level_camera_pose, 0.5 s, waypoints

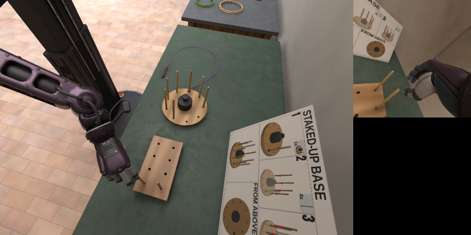R -113 432 93, 18 94 -28, 47 -33 -82, 20, tips 13 23 104, 20 55 105, 5 56 105, -8 34 55, -18 33 50. Base. Camera 628, 1 86 52, 100 -1 0
R472608273518594472547467418020t500500500i500500500m500500500r500500500l500500500 B500500500

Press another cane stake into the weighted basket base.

R473619274518594472547467418020i500501500m500500501
